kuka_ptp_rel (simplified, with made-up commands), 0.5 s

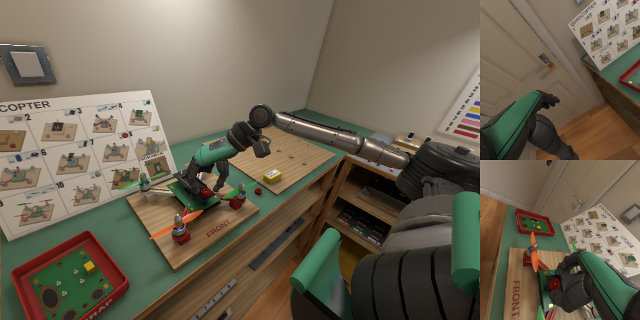R joints 131 94 -119 118 110 -58 -33, 436 -307 974, 5 6 -100, 62 78 8, 30, tips 15 24 124, 23 70 125, 6 69 125, -10 40 65, -21 39 59. L joints 52 75 -14 130 74 -94 42, 431 286 1086, 1 0 -100, -100 1 -1, 96, tips 15 12 123, 21 -106 124, 4 -106 125, -13 -107 122, -28 -104 102. Torso joints 230. Base. Head -46 26. Camera 127 -66 1303, 56 -64 -52, -71 -70 10

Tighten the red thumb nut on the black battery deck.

R: PTP_REL {A1 -9.93, A2 -22.14, A3 3.02, A4 -24.82, A5 24.33, A6 -27.56, A7 -53.93}
R: GRIP(30.6)
L: PTP_REL {A1 -0.02, A2 0.10, A3 0.11, A4 0.15, A5 0.10, A6 -0.02, A7 0.11}
